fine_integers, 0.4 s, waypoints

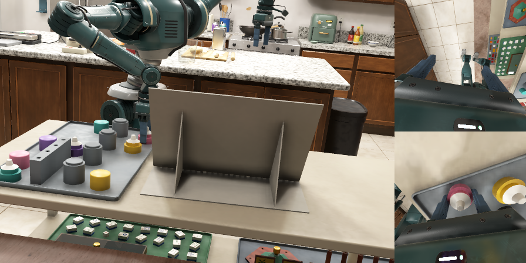R 249 -377 23, 0 0 -100, 26 -97 0, 53. L 372 282 310, 0 0 -100, 0 -100 0, 110. Base. Camera 1040 -1583 494, -43 85 -29, 88 47 8
24932,-37704,2295,31109,4068,-86,5313,37189,28231,31014,31407,11,13,11000,0,0,0

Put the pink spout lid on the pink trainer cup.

24956,-37711,6145,31113,4054,-89,4315,37189,28231,31015,31407,11,13,11000,14,-8,0
